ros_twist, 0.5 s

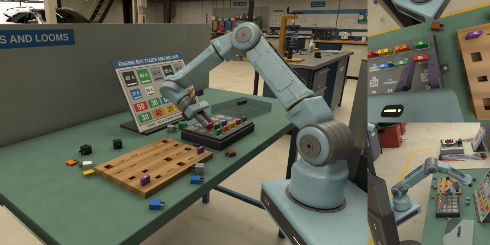R 325 -295 78, -54 61 -58, 75 66 0, 28. Base. Camera 576 676 429, -16 -93 -33, -99 17 0

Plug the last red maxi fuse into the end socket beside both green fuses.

twist: {linear: {x: -0.001, y: 0.000, z: -0.023}, angular: {x: 0.01, y: 0.00, z: 0.01}}
gripper: {position: 0.019}
cmd_vel: {linear: {x: 0.000, y: 0.000}, angular: {z: 0.000}}
